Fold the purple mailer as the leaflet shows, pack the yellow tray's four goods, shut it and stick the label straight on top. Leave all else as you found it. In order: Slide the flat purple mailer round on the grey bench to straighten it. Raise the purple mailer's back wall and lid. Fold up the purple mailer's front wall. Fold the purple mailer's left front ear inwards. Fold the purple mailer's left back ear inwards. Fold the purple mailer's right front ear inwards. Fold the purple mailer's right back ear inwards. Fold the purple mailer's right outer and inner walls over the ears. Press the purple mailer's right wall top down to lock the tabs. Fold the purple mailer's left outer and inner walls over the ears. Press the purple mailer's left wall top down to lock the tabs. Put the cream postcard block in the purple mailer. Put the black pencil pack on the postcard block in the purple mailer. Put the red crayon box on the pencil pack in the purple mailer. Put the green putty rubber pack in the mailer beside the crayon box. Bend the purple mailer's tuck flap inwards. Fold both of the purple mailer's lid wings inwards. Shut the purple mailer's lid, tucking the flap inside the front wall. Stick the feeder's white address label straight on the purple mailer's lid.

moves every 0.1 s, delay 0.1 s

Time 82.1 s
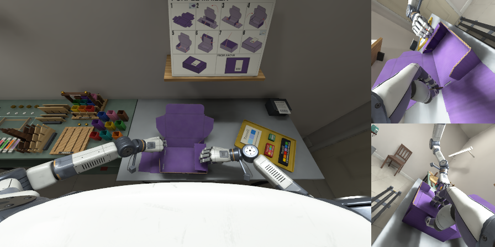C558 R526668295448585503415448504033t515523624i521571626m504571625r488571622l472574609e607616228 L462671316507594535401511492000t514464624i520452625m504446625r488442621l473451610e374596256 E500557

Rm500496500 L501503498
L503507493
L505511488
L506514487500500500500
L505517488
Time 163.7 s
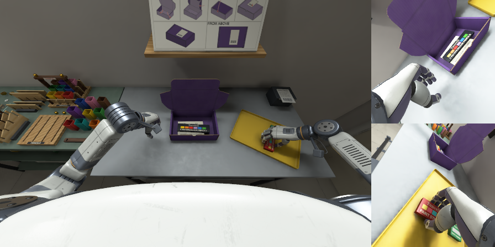C558 R610652315499600500410499544041t516517624i521573625m504574625r487573622l473571610e632584229 L462626318495599487466486407034t515478624i521429625m504429625r487429621l472427610e395615262 E500557

Ri499493499m500496500l500499500
hold
Rr501499500
hold
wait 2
R500498500
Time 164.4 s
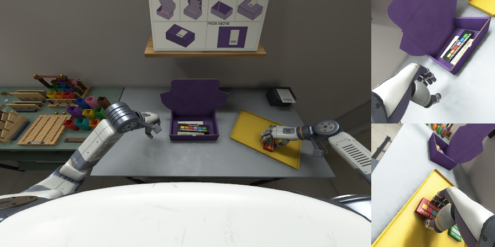C558 R610652315499600500410499544041t516518624i521573626m504573625r488574622l473570610e632584229 L462626318495599487466486407034t515478624i521429625m504429625r487429621l472427610e395615262 E500557

R500492500
R500482500500501500500
R500473500
R500466500500505500500
R500462500500512500500
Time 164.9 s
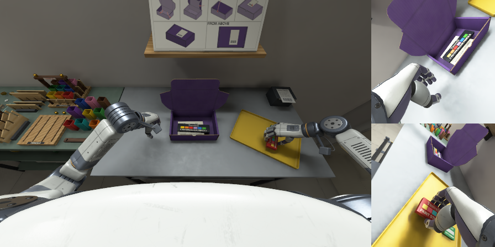C558 R610645315499600500411499545041t516518624i521573626m504573625r488574622l473570610e633581228 L462626318495599487466486407034t515478624i521429625m504429625r487429621l472427610e395615262 E500557

R494464501500517500500
R486469504500518501500
R474478509500517500500t499511499i500493499m500496499e502492497
R460489515500516500500e506486510
R453497517500514500500e509480520
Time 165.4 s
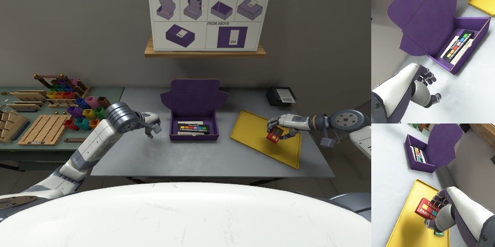C558 R602628318499600501428499569041t515517624i521573626m504573625r488574622l473570610e634577222 L462626318495599487466486407034t515478624i521429625m504429625r487429621l472427610e395615262 E500557

R456499516500512500500e510475527
R459499515500511501500e510467533
R466499512501509501500e505482527
R473500509501508500500e498510517
R476500508500507500500e492533512
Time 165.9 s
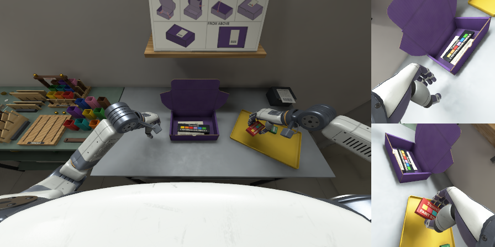C558 R582628325500600501443499582041t515517625i521573626m504573625r488574622l473570610e639564235 L462626318495599487466486407034t515478624i521429625m504429625r487429621l472427610e395615262 E500557

R476500509500507501500
R469500510500508501500
R457501512500511500500
R449500513500512500500
R445500511500512500500
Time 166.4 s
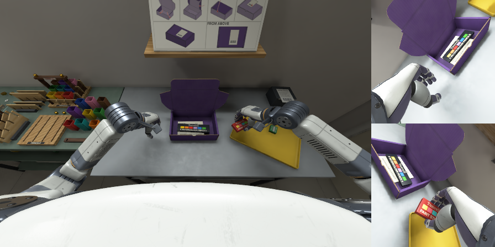C558 R564628330499600501457499590041t515517625i521573626m504573625r488574622l473570610e631587244 L462626318495599487466486407034t515478624i521429625m504429625r487429621l472427610e395615262 E500557

R446501509500511500500
R446502507501511500500
R446502506501511499500
R445502506500511499500
R445502506500511500500
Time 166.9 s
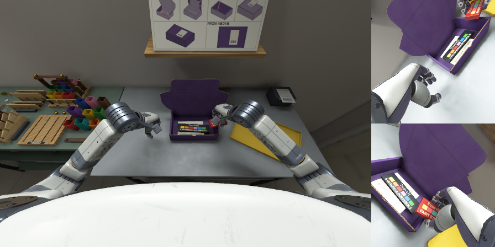C558 R536629334500600502476498597041t515517625i521573626m504573625r488574622l473570610e607611262 L462626318495599487466486407034t515478624i521429625m504429625r487429621l472427610e395615262 E500557

R445503506500511500500
R447503506500511500500
R448502506500510500500
R455502504500509500500
R465501503500507500500
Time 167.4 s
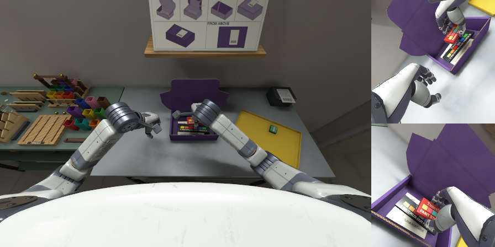C558 R508630338500600501495499600041t515517625i521573626m504573625r488574622l473570610e577621276 L462626318495599487466486407034t515478624i521429625m504429625r487429621l472427610e395615262 E500557

R479501502501504500500
R491500501
hold
hold
hold
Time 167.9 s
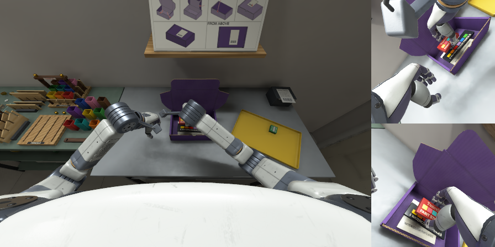C558 R500630338500600502500498600041t515517625i521573626m504573625r488574622l473570610e566622279 L462626318495599487466486407034t515478624i521429625m504429625r487429621l472427610e395615262 E500557

R501513500t501512498i501494499m501496498r499499500
R501525501
R501530500
R500527500e507504491
R500523500e506502494
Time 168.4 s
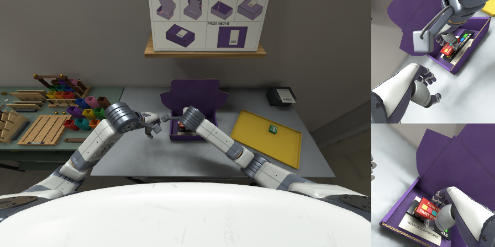C558 R501638338500600502500498600041t515517625i522573626m504573625r487574622l473570610e568623276 L462626318495599487466486407034t515478624i521429625m504429625r487429621l472427610e395615262 E500557

R500518500
R500510500
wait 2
Rt500509499i499496499m500497499
Rt500503500i500499500m500499500
Rt500499500i500501500m500501500r500501500l500501500
Rt500497500i501503500m500503500r500504500l500504500
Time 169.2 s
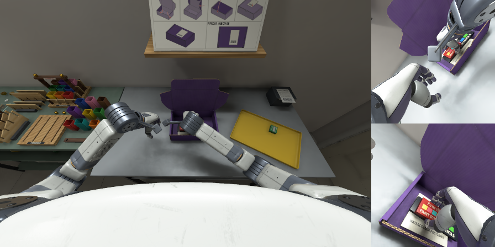C558 R501646338500600502500498600041t515517625i522573626m504573625r487574622l473570610e570624273 L462626318495599487466486407034t515478624i521429625m504429625r487429621l472427610e395615262 E500557

Rt500495500i500505500m500505500r500506500l500506500
Rt500493500i500509500m500508500r500508500l500511500
Rt500496500i499507500
Rt500499500i499504500l500507499
Rr501501500
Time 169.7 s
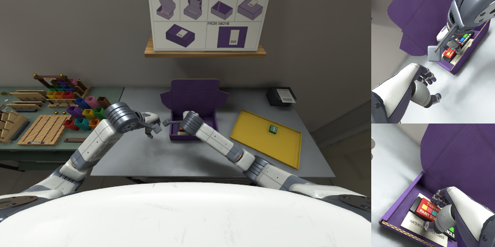C558 R501646338500600502500498600057t515510625i522582626m504582625r487582622l473581610e570624273 L462626318495599487466486407034t515478624i521429625m504429625r487429621l472427610e395615262 E500557

Rl500502500
hold
Ri500499500
R500497500
R500487500
R500475500
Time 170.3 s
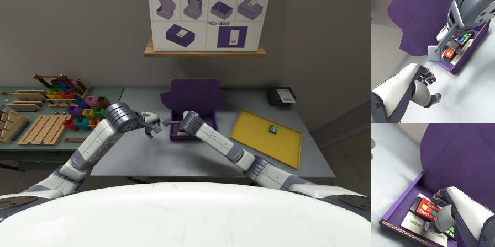C558 R501646338500600502500498600057t515511625i521582626m504583625r488583622l473585609e570624273 L462626318495599487466486407034t515478624i521429625m504429625r487429621l472427610e395615262 E500557

R503464500499500500500
R509460499499499500500
R526470497500495500500
R543485495500492500500e544492493
R553495494500490500500
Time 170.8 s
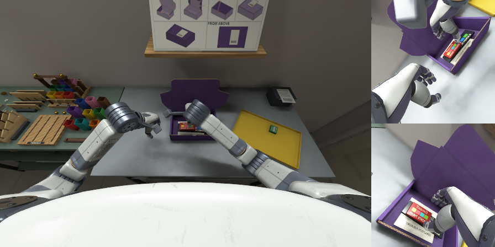C558 R506630338500600502497498600057t515511625i521582626m504583625r488583622l473585609e572621278 L462626318495599487466486407034t515478624i521429625m504429625r487429621l472427610e395615262 E500557

R555498494500490500500
R555499494500490500500
R553499494500490500500
R553499494499490500500
R554500494499490500500
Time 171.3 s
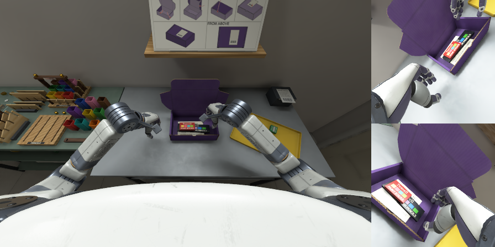C558 R533628335499600502479498598057t515511625i521582626m504583625r488583622l473585609e600615266 L462626318495599487466486407034t515478624i521429625m504429625r487429621l472427610e395615262 E500557

R554500495500490500500
R554500496500490500500
R553501497500489500500
R553502499500487500500
R554502501500486500500
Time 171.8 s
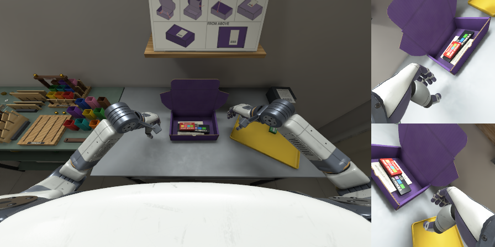C558 R561628332499600501461499592057t515511625i521582626m504583625r488583622l473585609e625595248 L462626318495599487466486407034t515478624i521429625m504429625r487429621l472427610e395615262 E500557

R554503503500486500500
R554504504500485500500
R553504505500484500500
R554504505500484500500e504488497
R554504504500484500500e499503500
